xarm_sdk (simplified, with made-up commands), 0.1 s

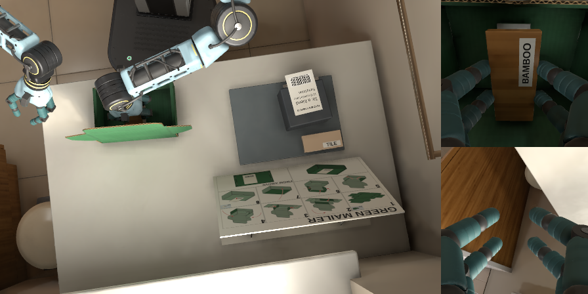R 501 -216 910, 44 -39 -81, 37 90 -24, 29, tips 18 -23 131, 19 23 131, -19 23 131, -19 -22 131. L 467 50 892, 0 0 -100, -19 98 1, 42, tips 19 28 131, 19 -30 131, -19 -29 131, -19 29 131. Base. Camera 685 307 2134, -12 -1 -99, -10 99 0
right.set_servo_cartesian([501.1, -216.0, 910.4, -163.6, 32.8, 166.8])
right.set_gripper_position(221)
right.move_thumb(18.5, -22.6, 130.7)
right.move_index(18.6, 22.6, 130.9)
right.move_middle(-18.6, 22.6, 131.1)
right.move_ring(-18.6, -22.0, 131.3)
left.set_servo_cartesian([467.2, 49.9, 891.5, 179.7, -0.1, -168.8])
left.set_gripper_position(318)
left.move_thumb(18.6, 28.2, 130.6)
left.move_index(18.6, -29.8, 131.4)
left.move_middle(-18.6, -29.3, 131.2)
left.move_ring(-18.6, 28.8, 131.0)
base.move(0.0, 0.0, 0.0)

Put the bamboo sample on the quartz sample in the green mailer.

right.set_servo_cartesian([501.0, -216.1, 910.4, -163.5, 32.8, 166.8])
right.set_gripper_position(219)
right.move_index(18.6, 22.1, 131.4)
right.move_middle(-18.6, 23.0, 131.5)
left.set_servo_cartesian([467.8, 49.8, 881.8, 179.7, 0.0, -168.7])
left.set_gripper_position(205)
left.move_thumb(18.6, 11.5, 125.9)
left.move_index(18.6, -2.1, 122.4)
left.move_middle(-18.6, -2.7, 122.4)
left.move_ring(-18.6, 3.0, 122.4)
base.move(0.1, -0.1, 0.0)
